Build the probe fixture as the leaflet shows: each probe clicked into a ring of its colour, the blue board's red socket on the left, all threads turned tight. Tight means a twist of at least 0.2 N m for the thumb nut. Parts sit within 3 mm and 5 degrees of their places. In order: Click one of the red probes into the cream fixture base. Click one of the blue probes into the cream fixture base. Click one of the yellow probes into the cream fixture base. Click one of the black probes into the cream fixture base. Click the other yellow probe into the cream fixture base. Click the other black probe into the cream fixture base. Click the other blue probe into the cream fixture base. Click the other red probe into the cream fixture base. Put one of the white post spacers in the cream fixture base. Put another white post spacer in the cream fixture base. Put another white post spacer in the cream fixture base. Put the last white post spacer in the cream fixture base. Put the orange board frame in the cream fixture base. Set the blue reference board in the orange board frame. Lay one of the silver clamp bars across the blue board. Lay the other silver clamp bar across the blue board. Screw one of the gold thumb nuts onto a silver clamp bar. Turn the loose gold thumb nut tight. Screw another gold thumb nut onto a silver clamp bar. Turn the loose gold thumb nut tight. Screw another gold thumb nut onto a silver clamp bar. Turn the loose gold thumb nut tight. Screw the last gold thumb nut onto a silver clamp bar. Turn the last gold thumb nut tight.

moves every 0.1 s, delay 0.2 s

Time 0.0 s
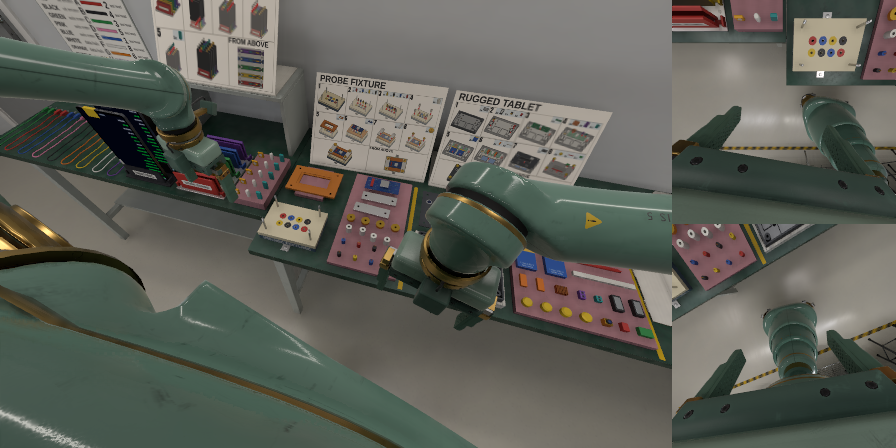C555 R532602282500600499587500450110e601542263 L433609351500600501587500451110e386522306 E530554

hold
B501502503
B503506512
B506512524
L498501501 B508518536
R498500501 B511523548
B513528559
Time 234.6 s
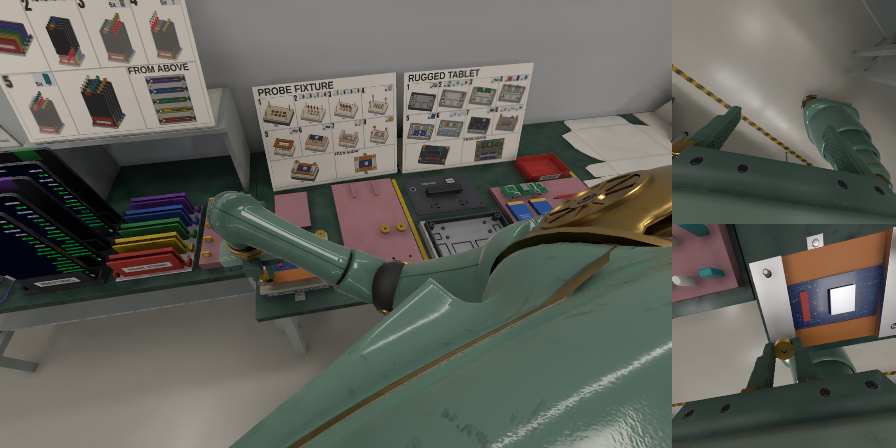C554 R460641315499600500598500518024e526608294 L366609211499600501579500562110e389512157 E462553

hold
hold
R500495500500494500500
R501487501500486500500e503494516
R510483506500476500500e515489534
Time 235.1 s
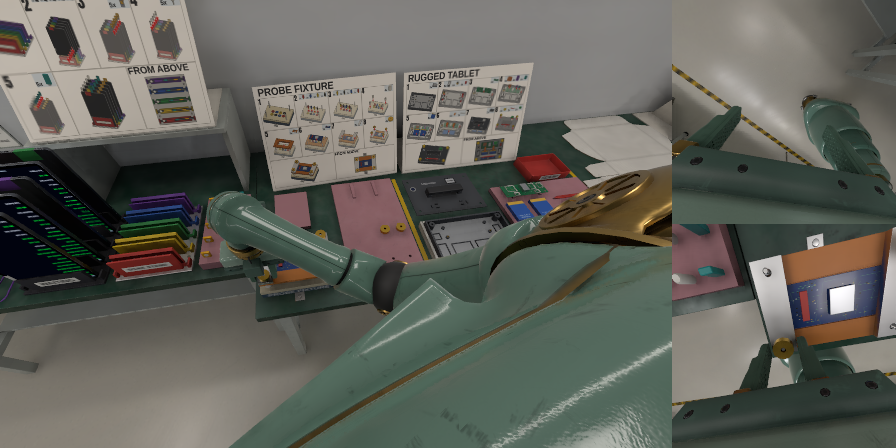C554 R460640315499600500598500522035e526608294 L365609211499600501579500562110e388512157 E462553

R523484514500469500500e529484547
R536489521500465499500e542482548
R545495526500464499500e550480541
R548499527499464499500e551485526
R550499528499463500500e549491512
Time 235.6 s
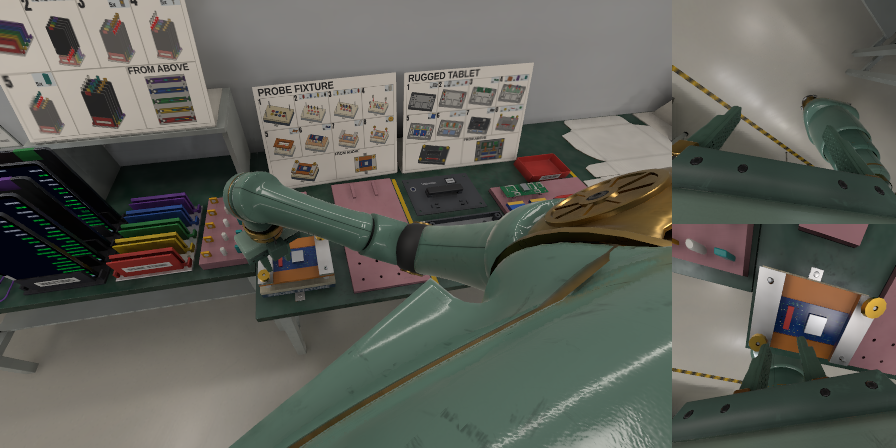C554 R473634322500600501573499569035e542600314 L366609211499600501579500562110e388512156 E462553

R550500527499464500500e545495502
R550500528500464499503e543495498
R550500528500464499500e540494496
R550500528500464499500e538494494
R550500528501464499500e536493492
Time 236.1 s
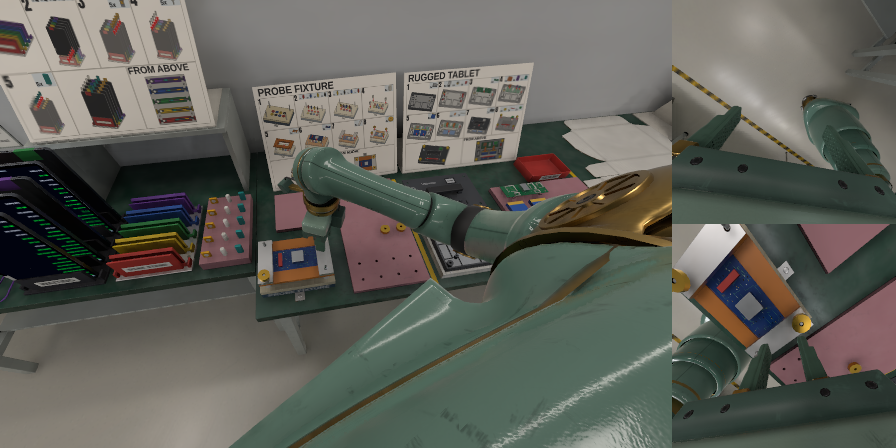C554 R499634337500600500516500599038e565597315 L365609211499600501579500562110e388512157 E462553

R550500528501464499500e533493491
R549500528500464499500e529493490
R549500528500463499500e526494490
R545509525500463500500e518500485
R538523520501464500500e508509481
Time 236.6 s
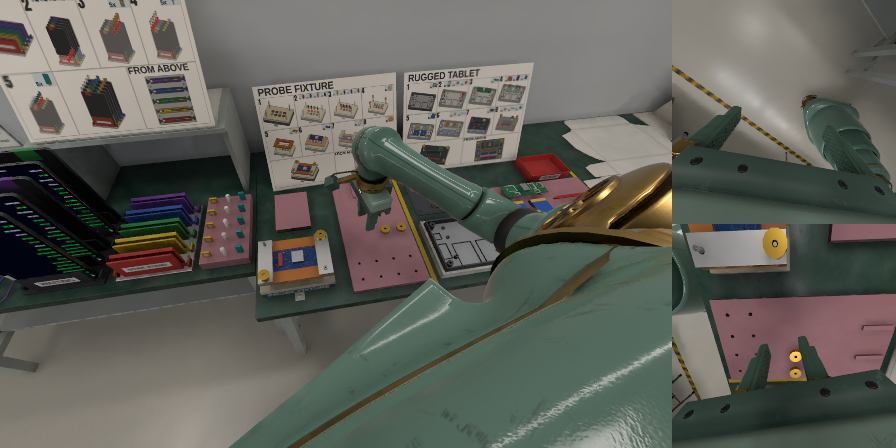C554 R524634351500600500453500588038e582593311 L365609211499600501579500562110e388512157 E462553

R524532513501468499500e498513482
R510533505501473499500e493514486
R501525501501483499500e493510491
R500516499e495506494
R500507499500499500500
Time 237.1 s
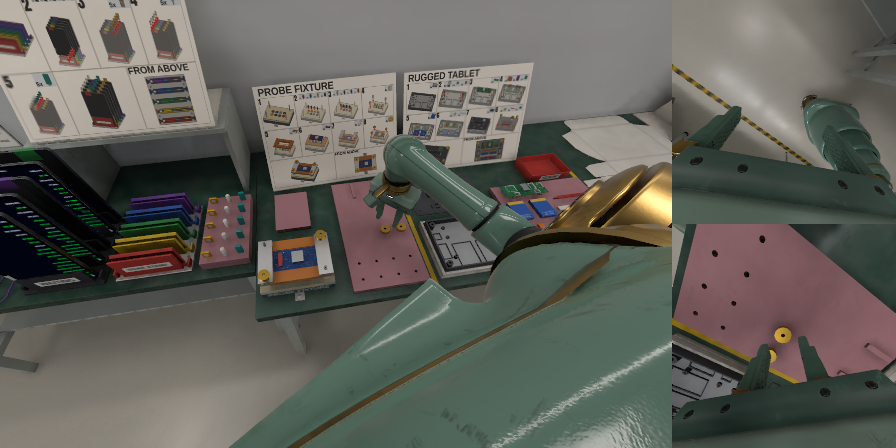C554 R535647357500600500416500554038e582598303 L366609211499600501579500562110e388512157 E462553

hold
hold
R499500500
hold
R500501500
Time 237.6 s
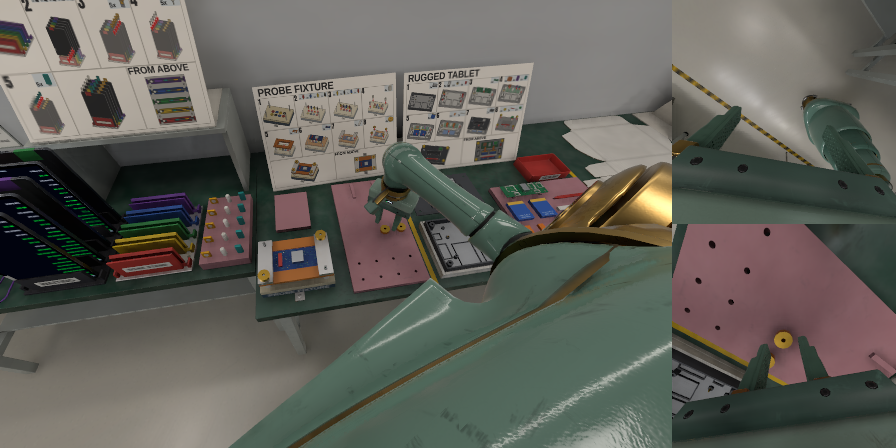C554 R535650357500600500415500553038e581599302 L365609211499600501579500562110e388512157 E462553

R500504499
R500507498
R500511499
R500512500
R500509500
R500506499
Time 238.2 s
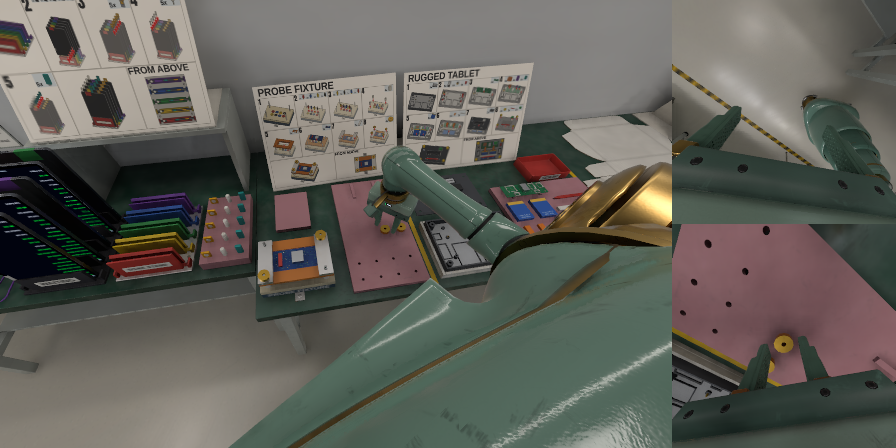C554 R535653357500600500415501553038e580600301 L365609211499600501579500562110e388512157 E462553

R500504500
R500503500
hold
hold
R500499500500500500462
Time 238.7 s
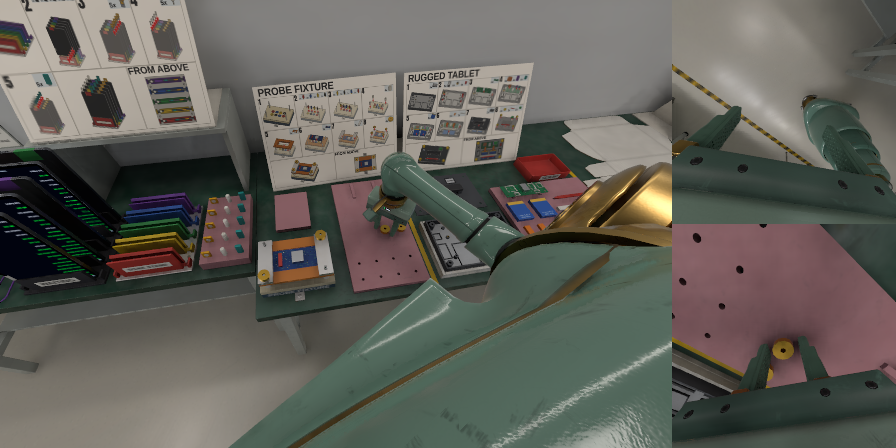C554 R535656357500600500415500553038e580601301 L365609211499600501579500562110e388512157 E462553

hold
hold
hold
hold
hold
R501492499500492500500
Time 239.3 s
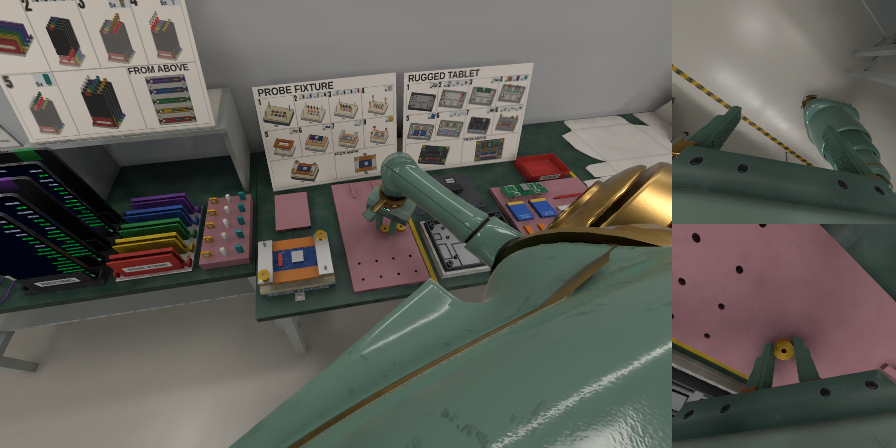C554 R535656357500600500415500553026e580601301 L365609211499600501579500562110e388512157 E462553

R501484499500483500500e507495504
R499472500500474501500e510490508
R496464499500468501500e511486514
R485459496500465500500e506484520
R472461492500465499500e495486524
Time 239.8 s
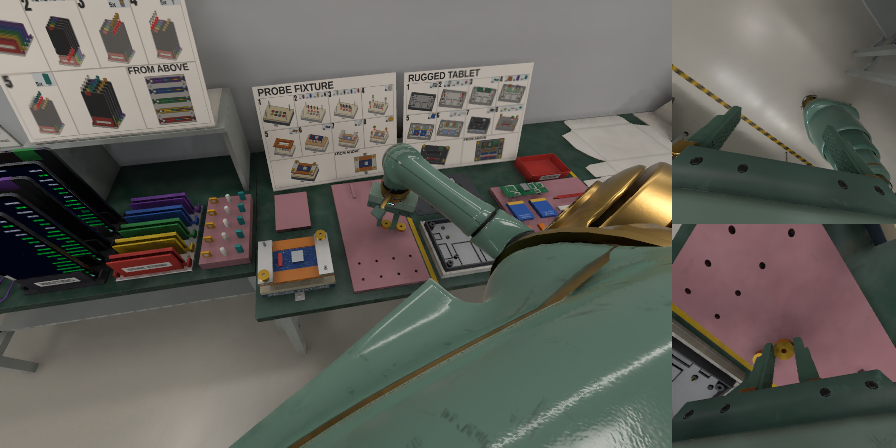C554 R534646357500600500403499522026e584597304 L365609211499600501579500562110e388512157 E462553

R460471490500465500500e482493523
R452482488500465500500e471500520
R447491486499465500500e463506515
R447496486500465500500e459509511
R446499486500465501500
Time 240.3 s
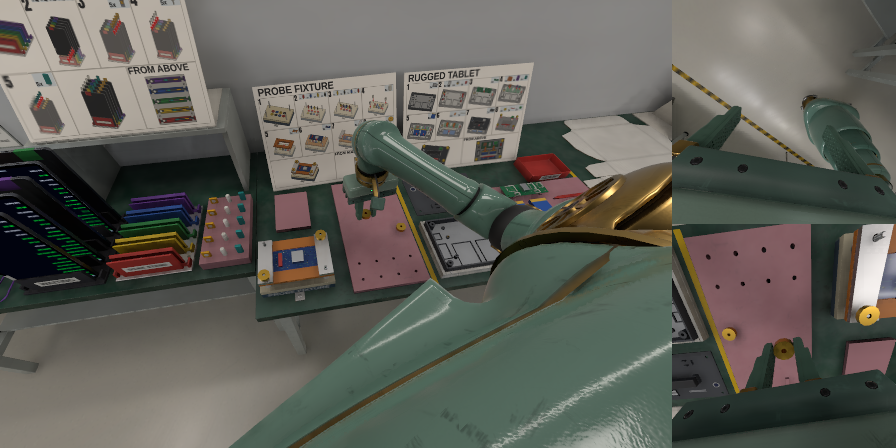C554 R514633351501600500408501460026e573594315 L365609211499600500579500562110e388512157 E462553

R447499486500466501500e460502510
R447498486500466501500e459499509
R448499486500466500500e455502503
R447500485500466500500
R447499485500465501500
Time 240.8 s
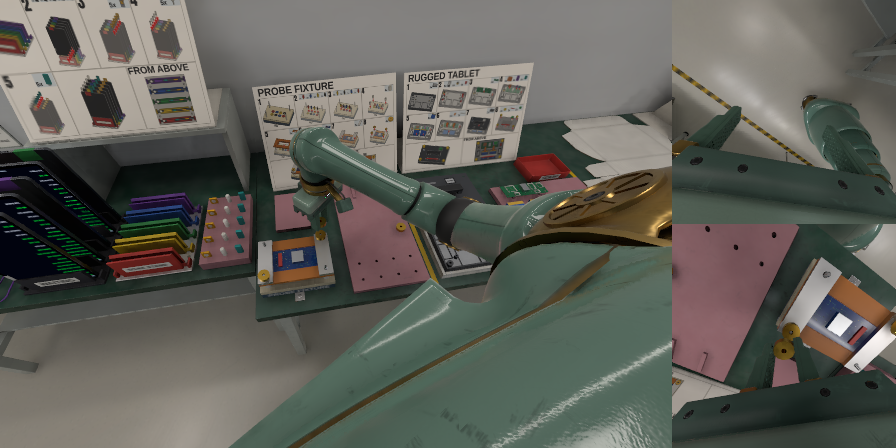C554 R486633344501600500449500414026e551596319 L365609211499600501579500562110e388512157 E462553

R448499486501466501500
R451500486501467501500
R459504489500471501500
R471508492500477501500
R486509496500487501500
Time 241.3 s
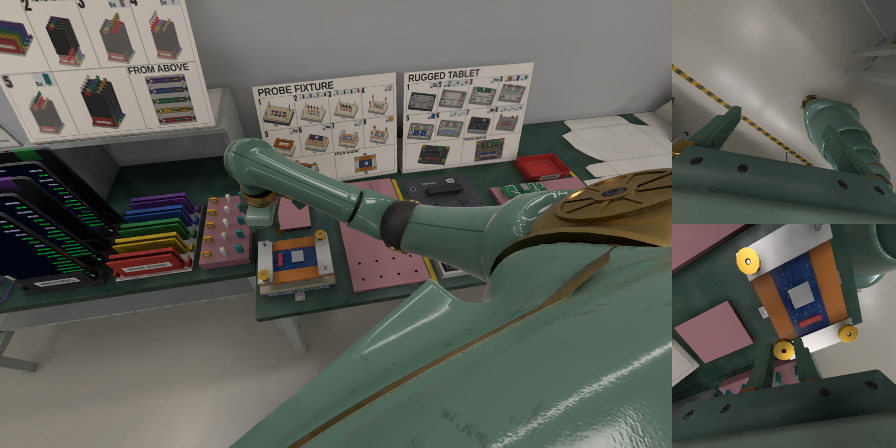C554 R461633337501600500507500400026e528595317 L366609211499600501579500562110e389512157 E462553

R496508499e496503494
R501505500
hold
hold
hold
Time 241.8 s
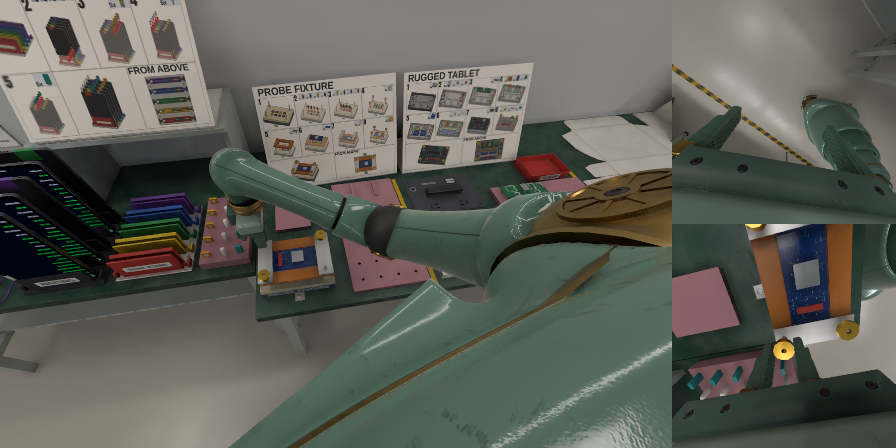C554 R457637336500600500518500402026e524596314 L365609211499600501579500562110e388512157 E462553

hold
R501501500
R501502500
R501504500
R500505500
R500505500
R500505499
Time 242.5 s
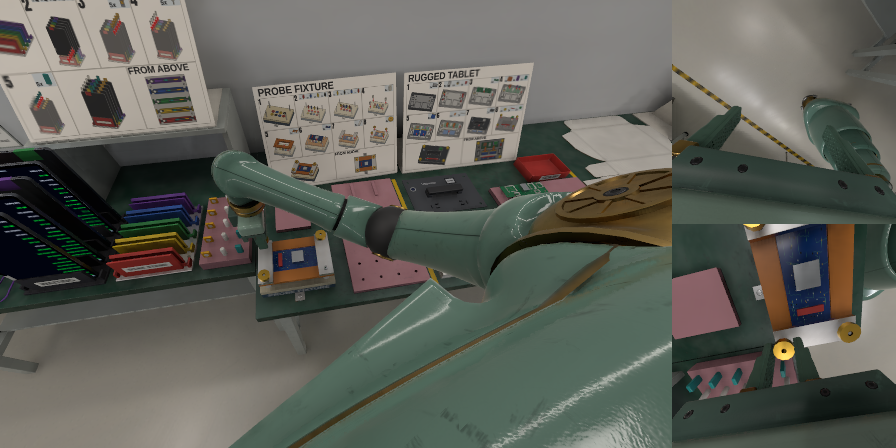C554 R457638336500600500518500402026e524596314 L365609211499600501579500562110e388512157 E462553

R501506499
R501506499
hold
R501499499
hold
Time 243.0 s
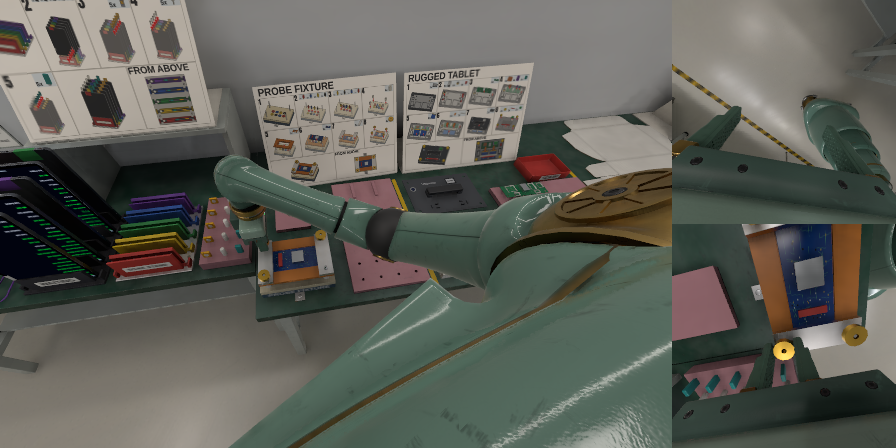C554 R457641337500600501518501402026e525596314 L365609211499600501579500562110e388512157 E462553

hold
hold
hold
hold
R501499499499524500500
R501499499499547500500
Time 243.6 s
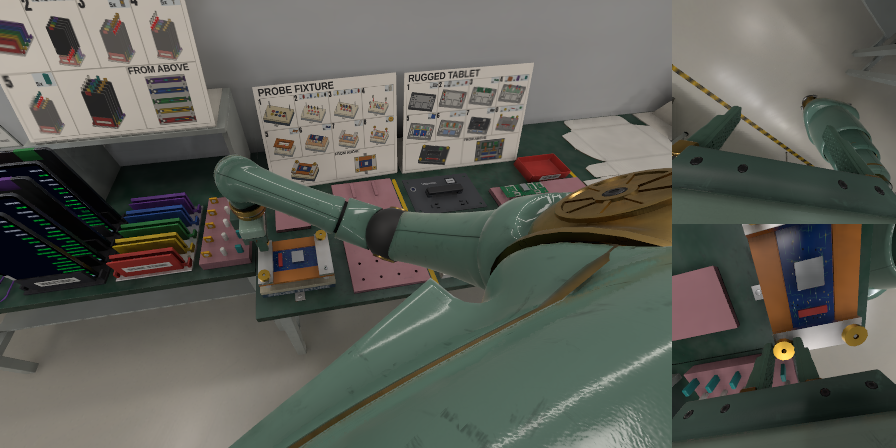C554 R457640336500600501518501402026e525596314 L366609211499600501579500562110e388512156 E462553

R501499499500558500500e494506489
R501500499500559500500
R501500499500559500500
R501500499500559500500
R501500499499559500500e491506484
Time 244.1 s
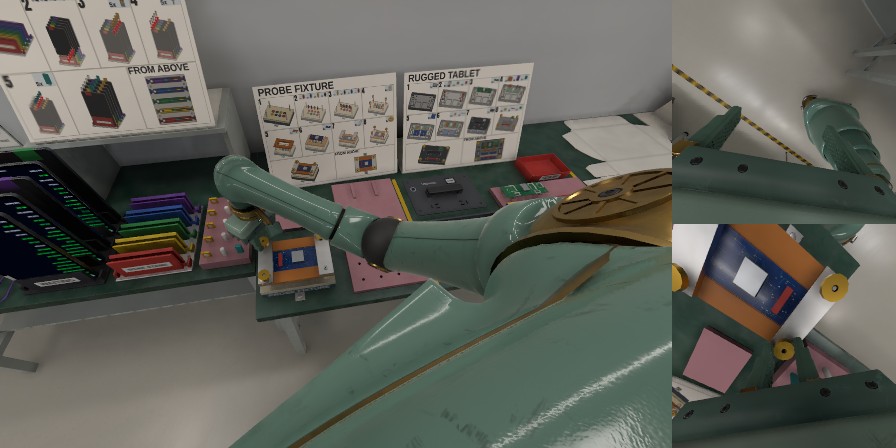C554 R457640337500600501430501429026e522599309 L366609211499600501579500562110e388512157 E462553

R501500499500560500500
R501500499500559500500
R501500499500559500500
R501500499500559500500
R502500498500559500500
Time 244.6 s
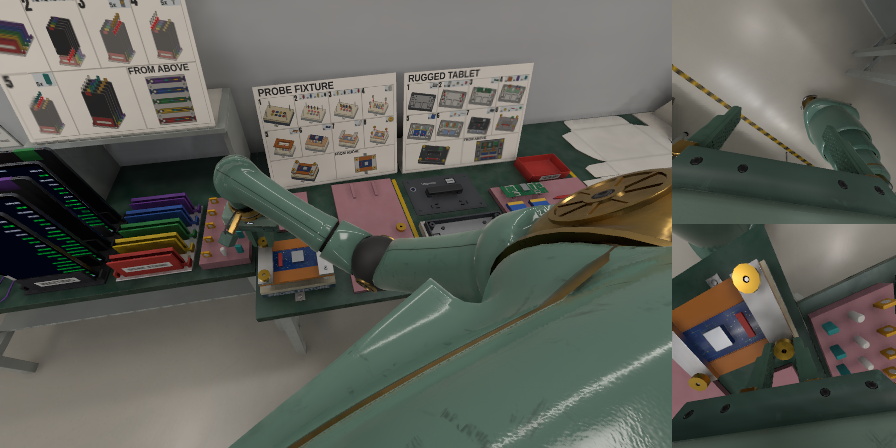C554 R457640337500600501403500526026e517601301 L366609211499600501579500562110e388512157 E462553

R502500498500558500500
R502500498500559500500
R502500498500559500500
R502501498499559500500
R502501497499559500500e492499489
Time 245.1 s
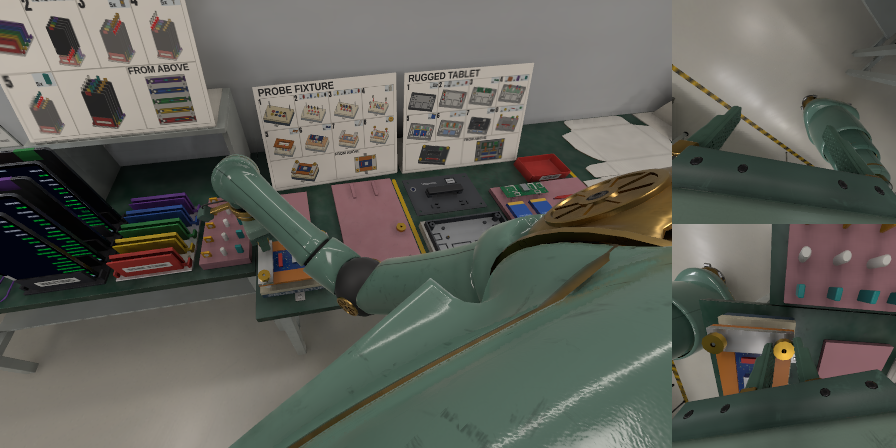C554 R457640337500600501476499597026e510602291 L366609211499600501579500562110e388512157 E462553

R502501497499559500500e498500496
R502501497499559500500e500501499
R502501497499559500500e500501500
R502501497499559500500e500500499
R502501497499558500500e500500499
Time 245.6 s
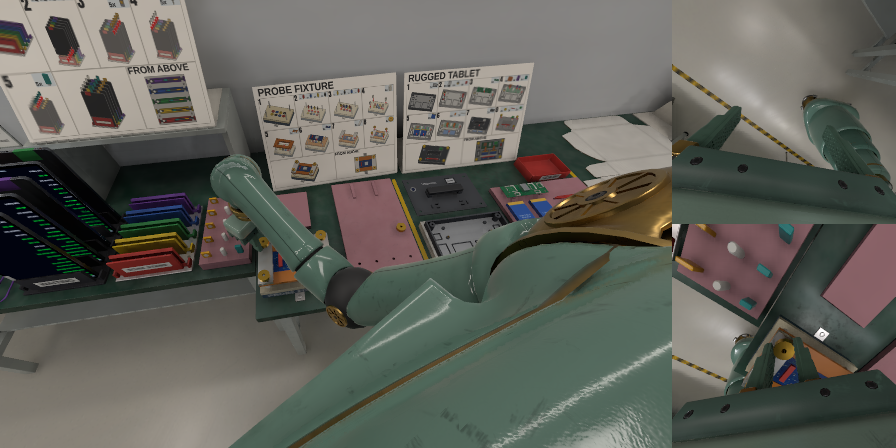C554 R457640337500600501573499569026e508601288 L366609211499600500579500562110e389512156 E462553

R502501497499559500500e500500499
R502501497499559500500e500501499
R502501497499559500500e501501500
R501501497500556500500e501501499
R501501497500541500500
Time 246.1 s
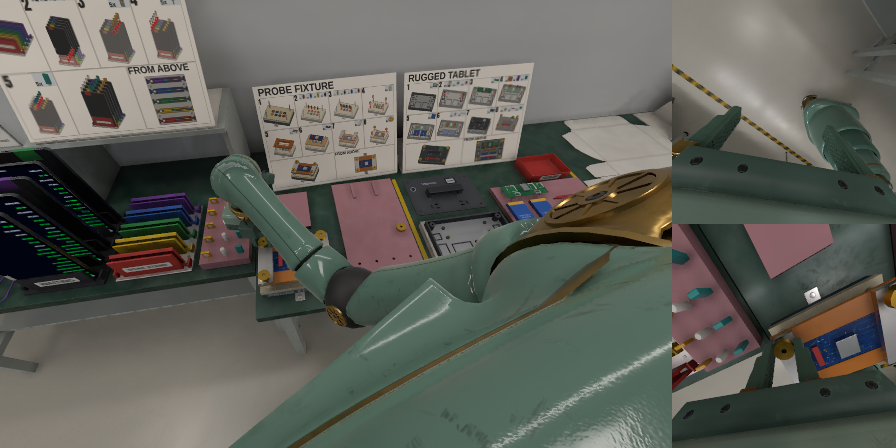C554 R457640337500600501595500470026e508601288 L366609211499600501579500562110e389512156 E462553

R501501497499525500510e500501498
R501501497499512500508
R501500498
hold
hold
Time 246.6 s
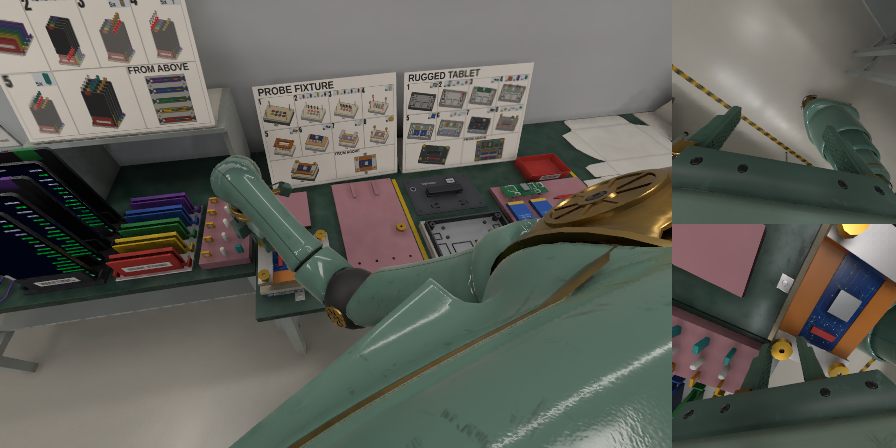C554 R457640336501600500574500433034e507601288 L366609211499600501579500562110e388512157 E462553

hold
R500499500500477500500
R500499500500454500500e514502516
R501500501500442500500
R501500501499442501500
R500499500499442501500
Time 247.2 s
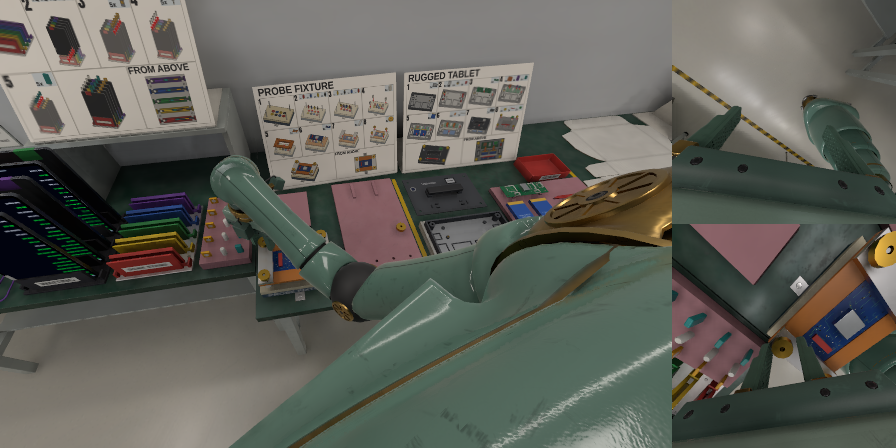C554 R457641336501600501598499479034e512602293 L365609211499600501579500562110e388512157 E462553

R500499500500443500500e515498521
R501499500500443500500
R501500501499442500500
R500499501499442500500
R500500500500443500500
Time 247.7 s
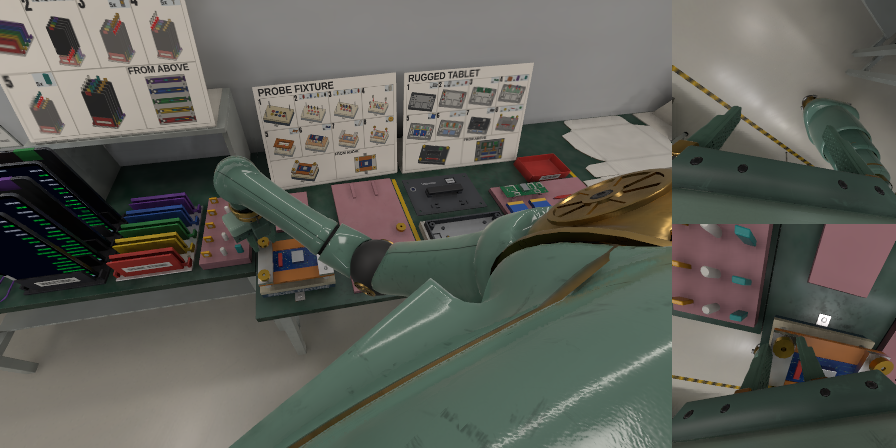C554 R457641336500600501567499574034e519601303 L366609211499600501579500562110e388512157 E462553

R500499500500443500500
R501499500500442500500
R500499500499442500500
R500500500499443500500
R500500500500443500500
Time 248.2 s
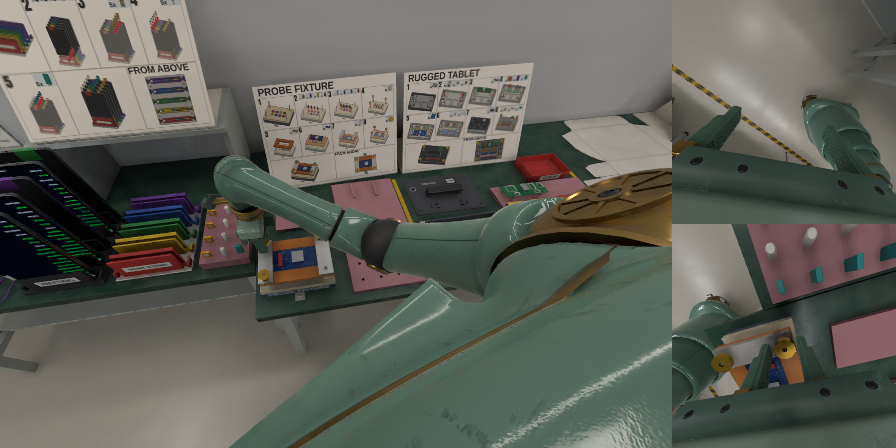C554 R457641336500600500470500595034e523598311 L365609211499600501579500562110e388512157 E462553

R501499500500442500500
R501499500500442500500
R500499500500442500500
R500499500500442500500
R500499500500443500500e502497504
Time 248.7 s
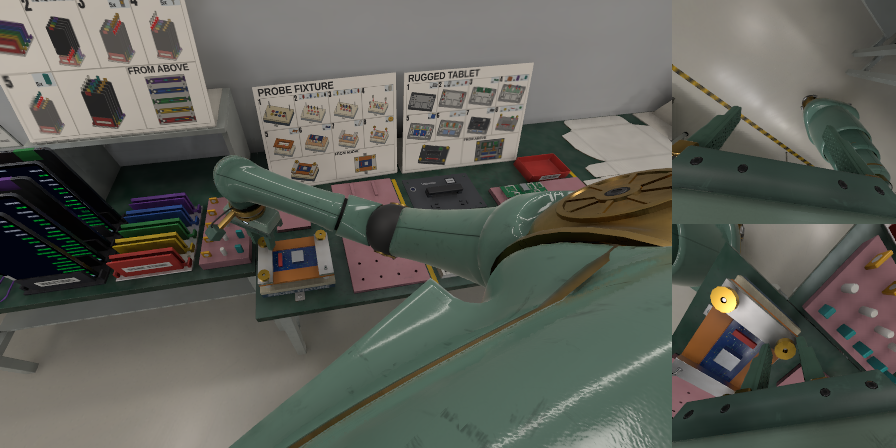C554 R457641336501600501403500522034e525595316 L365609211499600501579500562110e388512157 E462553

R500499500500442500500
R500500500500442500500
R500500500500442500500
R501500500499445500500
R500499500499459500500
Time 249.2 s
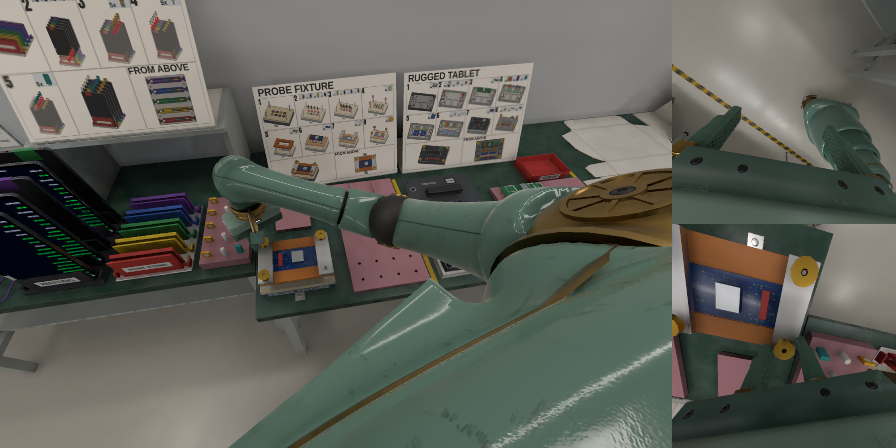C554 R457641336500600501432501427034e526592319 L365609211499600501579500562110e388512157 E462553

R500499500500476500466
R500499500500489500500
hold
hold
hold
